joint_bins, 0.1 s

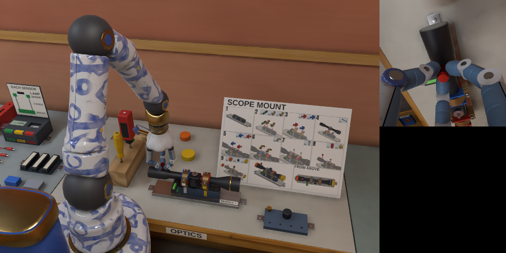R joints 0 17 -15 134 10 29 24, 384 -74 119, 4 0 -100, 69 -73 2, 9, tips 0 -12 146, 12 6 146, -10 6 147. Torso joints 577. Base. Camera -491 -384 915, 80 19 -57, 22 -98 -3

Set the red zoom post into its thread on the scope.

120 130 118 126 135 131 166 0 128 128 128 128 128 128 128 128 128 128 128 128 128
